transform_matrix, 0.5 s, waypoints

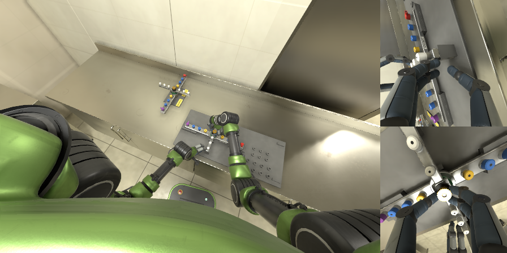R 537 -39 99, -3 -5 -100, -52 -85 6, 16, tips 0 -17 144, 12 18 147, -12 15 146. L 404 17 65, 56 -55 -61, -44 43 -79, 13, tips 0 16 145, 12 -15 146, -12 -14 146. Base. Camera 95 17 941, 46 12 -88, 24 -97 0
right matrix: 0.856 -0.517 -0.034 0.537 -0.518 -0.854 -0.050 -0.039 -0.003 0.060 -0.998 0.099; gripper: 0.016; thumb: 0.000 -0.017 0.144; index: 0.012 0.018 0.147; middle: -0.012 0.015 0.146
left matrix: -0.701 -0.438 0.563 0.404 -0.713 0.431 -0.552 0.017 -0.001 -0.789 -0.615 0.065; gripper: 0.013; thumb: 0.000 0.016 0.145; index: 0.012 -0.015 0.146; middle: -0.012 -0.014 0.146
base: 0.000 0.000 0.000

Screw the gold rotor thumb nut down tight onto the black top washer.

right matrix: 0.503 -0.863 -0.035 0.541 -0.864 -0.503 -0.026 -0.040 0.005 0.043 -0.999 0.099; gripper: 0.000; thumb: 0.000 0.001 0.137; index: 0.012 0.000 0.140; middle: -0.012 0.005 0.143
left matrix: -0.701 -0.439 0.562 0.405 -0.713 0.432 -0.552 0.017 -0.001 -0.788 -0.616 0.065; gripper: 0.014; index: 0.012 -0.015 0.147; middle: -0.012 -0.015 0.147
